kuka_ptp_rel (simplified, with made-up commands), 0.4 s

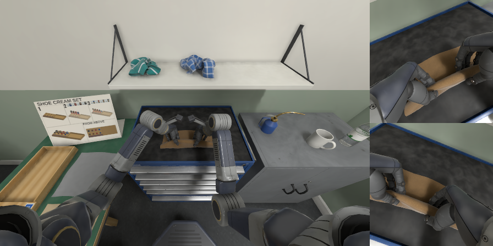R joints -25 30 17 94 2 -98 21, 506 -53 998, -25 33 -91, 96 -5 -28, 19, tips 15 28 124, 21 62 126, 4 62 125, -12 65 122, -27 58 109. L joints 21 39 -48 90 34 -87 41, 512 41 996, -28 -34 -90, -96 5 27, 4, tips 15 -32 125, 21 -53 126, 4 -49 124, -13 -47 122, -27 -49 110. Torso joints 687. Base. Head 0 46. Camera 115 1 1549, 70 0 -72, 0 -100 0

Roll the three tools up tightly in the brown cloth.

R: PTP_REL {A1 0.07, A2 0.14, A3 0.00, A4 -0.42, A5 -0.01, A6 0.27, A7 -0.07}
R: GRIP(4.2)
R: SET_thumb({thumb_x -0.1, thumb_y 1.1, thumb_z -0.8})
R: SET_index({index_x 0.4, index_y -1.6, index_z -0.7})
R: SET_middle({middle_x -0.2, middle_y -2.3, middle_z 0.5})
R: SET_ring({ring_x 0.0, ring_y -1.6, ring_z -1.0})
L: GRIP(0.0)
L: SET_thumb({thumb_x 1.0, thumb_y -2.1, thumb_z -0.6})
L: SET_index({index_x 0.5, index_y 1.0, index_z -0.2})
L: SET_middle({middle_x 0.0, middle_y 1.2, middle_z 0.4})
